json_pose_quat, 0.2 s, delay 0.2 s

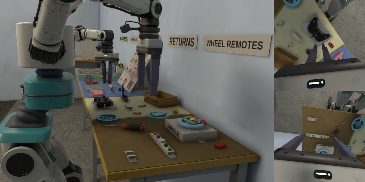R 376 -343 214, 0 0 -100, 0 100 0, 128. L 331 245 130, 1 -1 -100, -86 51 -1, 23. Base. Camera 122 -1105 379, 27 94 -22, 96 -27 4
{"right": {"position": [0.376, -0.343, 0.214], "rotation": [0.000, 0.000, -1.000, -0.001], "gripper": 0.128}, "left": {"position": [0.331, 0.245, 0.130], "rotation": [0.001, -0.495, 0.869, -0.004], "gripper": 0.023}, "base": [0.000, 0.000, 0.000]}

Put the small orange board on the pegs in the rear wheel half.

{"right": {"position": [0.375, -0.343, 0.214], "rotation": [0.000, 0.000, -1.000, 0.000]}, "left": {"position": [0.294, 0.314, 0.073], "rotation": [0.001, -0.653, 0.757, 0.000]}}
